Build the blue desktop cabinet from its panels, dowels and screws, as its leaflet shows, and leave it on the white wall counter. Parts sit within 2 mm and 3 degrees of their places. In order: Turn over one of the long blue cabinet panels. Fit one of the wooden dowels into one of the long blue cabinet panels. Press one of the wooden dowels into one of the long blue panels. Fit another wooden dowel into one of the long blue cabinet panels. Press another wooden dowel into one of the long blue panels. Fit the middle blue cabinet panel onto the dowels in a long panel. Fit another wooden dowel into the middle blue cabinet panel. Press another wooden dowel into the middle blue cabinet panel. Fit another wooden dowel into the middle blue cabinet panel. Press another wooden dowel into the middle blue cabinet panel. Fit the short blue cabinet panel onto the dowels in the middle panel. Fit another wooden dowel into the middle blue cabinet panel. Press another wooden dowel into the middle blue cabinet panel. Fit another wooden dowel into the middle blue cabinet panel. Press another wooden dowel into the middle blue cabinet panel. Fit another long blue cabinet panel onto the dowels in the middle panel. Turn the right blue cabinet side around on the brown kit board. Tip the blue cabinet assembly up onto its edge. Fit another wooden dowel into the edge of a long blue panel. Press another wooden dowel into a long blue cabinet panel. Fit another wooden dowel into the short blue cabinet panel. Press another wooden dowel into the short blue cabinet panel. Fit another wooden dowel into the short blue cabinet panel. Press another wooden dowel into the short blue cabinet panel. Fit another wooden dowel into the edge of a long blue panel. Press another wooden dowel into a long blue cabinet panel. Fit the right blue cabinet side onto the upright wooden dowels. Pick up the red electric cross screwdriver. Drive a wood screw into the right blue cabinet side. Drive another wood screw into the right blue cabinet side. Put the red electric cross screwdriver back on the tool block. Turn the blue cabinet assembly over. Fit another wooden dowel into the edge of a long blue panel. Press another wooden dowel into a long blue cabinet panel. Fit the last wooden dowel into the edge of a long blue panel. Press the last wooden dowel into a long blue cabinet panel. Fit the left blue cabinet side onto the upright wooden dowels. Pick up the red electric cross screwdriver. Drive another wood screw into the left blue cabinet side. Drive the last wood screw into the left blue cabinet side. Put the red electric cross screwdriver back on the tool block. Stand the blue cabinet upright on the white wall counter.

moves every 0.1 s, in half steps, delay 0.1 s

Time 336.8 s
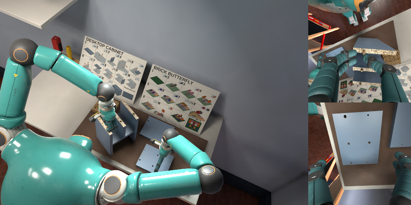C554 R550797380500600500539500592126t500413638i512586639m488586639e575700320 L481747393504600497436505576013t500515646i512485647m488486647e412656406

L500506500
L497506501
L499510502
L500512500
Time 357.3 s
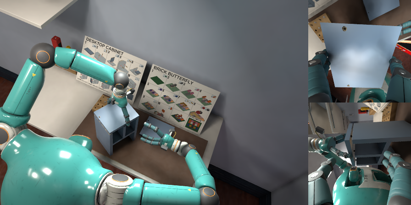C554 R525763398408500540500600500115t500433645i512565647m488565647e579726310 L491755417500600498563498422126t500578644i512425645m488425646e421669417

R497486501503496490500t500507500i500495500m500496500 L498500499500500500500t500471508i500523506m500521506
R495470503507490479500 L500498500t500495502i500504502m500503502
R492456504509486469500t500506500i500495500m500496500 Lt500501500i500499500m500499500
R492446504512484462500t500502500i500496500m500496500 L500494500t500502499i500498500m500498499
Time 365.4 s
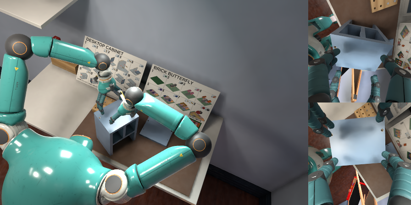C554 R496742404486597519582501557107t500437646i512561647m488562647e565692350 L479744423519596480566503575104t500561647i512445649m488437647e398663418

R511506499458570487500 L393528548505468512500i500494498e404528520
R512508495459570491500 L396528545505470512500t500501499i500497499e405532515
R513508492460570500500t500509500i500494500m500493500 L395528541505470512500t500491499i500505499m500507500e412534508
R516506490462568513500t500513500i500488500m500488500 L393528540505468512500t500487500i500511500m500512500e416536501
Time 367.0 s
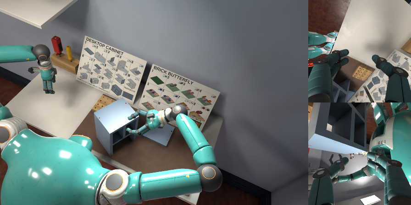C554 R506744393413550503500505400042t500466646i512525647m488526647e576704320 L403760452500600500496500600053t500537645i512467646m488467646e338690415

R510578480513564538500t500512496i500489497m500488497 Li500496500
R507574483516554530500t500502500i500499500m500499500
R506566487514546523500t500511497i500494498m500494498
R505562491512544521500t500499501i500505501m500505501
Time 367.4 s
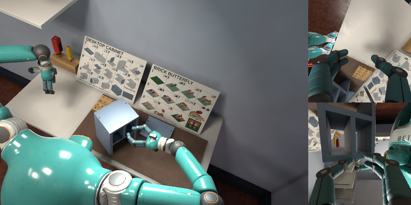C554 R508757390414523546454504411025t500477644i512518645m488518645e576709300 L403760451500600500496500600056t500537645i512464646m488464646e338690416

R503566490512542523500t500499501i500504501
R504568489514542521500
R504564493510532516500
R503554499504518508500
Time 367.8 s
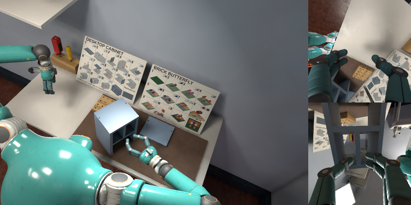C554 R509771389431504572428501431029t500476645i512522646m488522646e577717299 L403760452500600500496500600058t500538645i512463646m488463646e338690416

R501540503501508503500
R499524502
R500512500
R500506500
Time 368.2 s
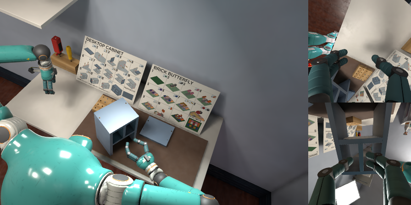C554 R510780389438500578422499438030t500476645i512522646m488523646e579726303 L403760452500600500496500600058t500538645i512463646m488463646e338690416

hold
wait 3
L500502500
L500504500
hold
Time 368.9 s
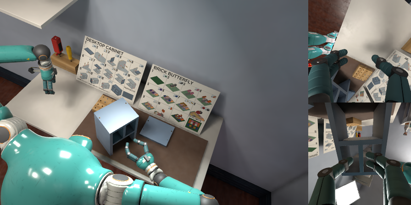C554 R510780389437500578422499437030t500476645i512522646m488523646e579726303 L403760452500600500496500600058t500538645i512463646m488463646e338690416

hold
hold
hold
Le494516505
Le491526508
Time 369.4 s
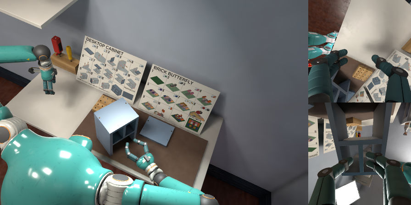C554 R510780389437500578422499437030t500476645i512522646m488523646e579726303 L403761452500600500496500600058t500538645i512463646m488463646e338690416

L499502502500498500500e491526508
Le494520506
L498500499e494518505
Le494518505
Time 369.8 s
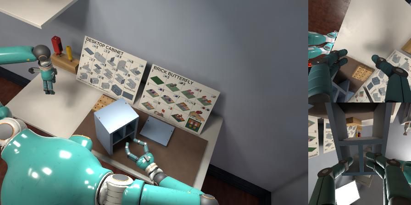C554 R510780389437500578422500437030t500476645i512522646m488523646e579726303 L403761452500600500495500600058t500538645i512463646m488463646e337695417

Le496522507
Le496522507
Le498520508
Le498520508
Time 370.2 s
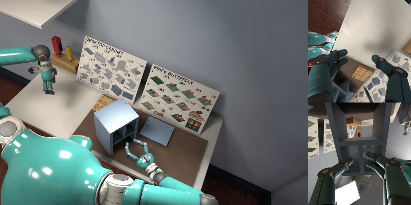C554 R510780389437501578422499437030t500476645i512522646m488523646e579726303 L403761452500600500496500600058t500538645i512463646m488463646e336700419

Le498520508
Le497522510
L499500502e498520508
Re500500500 Le498522506
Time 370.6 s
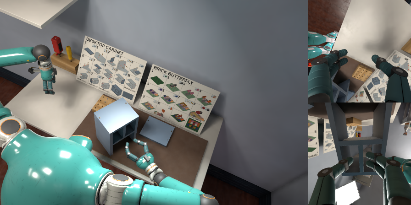C554 R510780389437500578422499437030t500476645i512522646m488523646e579726303 L403761452500600500496500600058t500538645i512463646m488463646e335704420

Le498526506
Le498524506
R500502500500500500500 Le500526508
R500500500 L500500500
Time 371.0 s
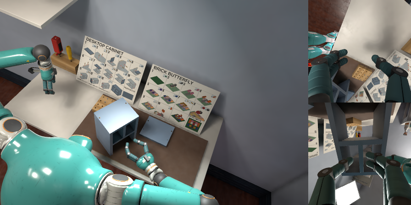C554 R510780389437500578422500437030t500476645i512522646m488523646e579726303 L403761452500600500496500600058t500538645i512463646m488463646e335709421

hold
L500496500502500501500
hold
hold
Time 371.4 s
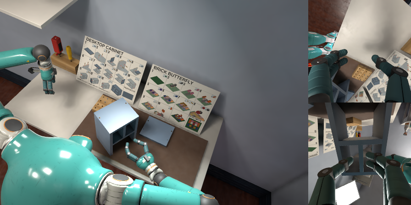C554 R510780389437500578422500437030t500476645i512522646m488523646e579726303 L403761452500600500496500600058t500538645i512463646m488463646e335711422

B500501498
B501505493
B502511484
B502517475
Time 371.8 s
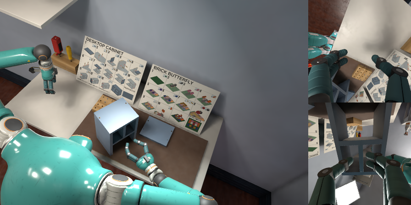C554 R510780388439500579421500439030t500476645i512522646m488523646e578726302 L404761453500600500497500600058t500538645i512463646m488463646e335711423

B503522468
B504527461
B505530456
B506533452
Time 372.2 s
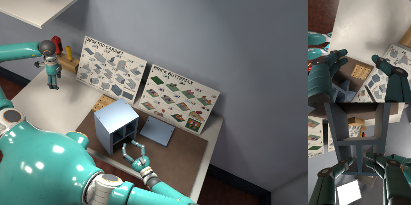C554 R506780386449500586414500449030t500476645i512522646m488523646e562726292 L409761463500600500509500600058t500538645i512463646m488463646e337711443

B506534449
B506535448
B506534449
B506533452
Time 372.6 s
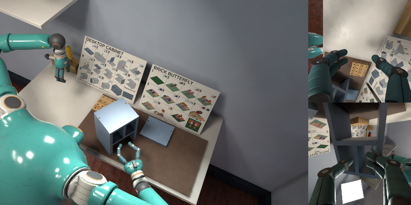C554 R502780385461500592408500461030t500476645i512522646m488523646e547726284 L416761474500600500523500597058t500538645i512463646m488463646e341711461

B506530455
B505527460
B503522467
B502517475
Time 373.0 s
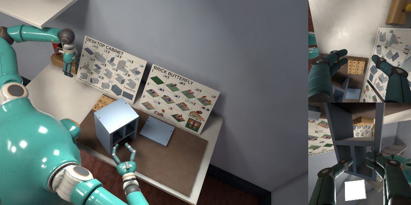C554 R497780384474501597403500474030t500476645i512522646m488523646e526726277 L425761485500600500536500593058t500538645i512463646m488463646e351711485

B502511483
B501505492
hold
hold
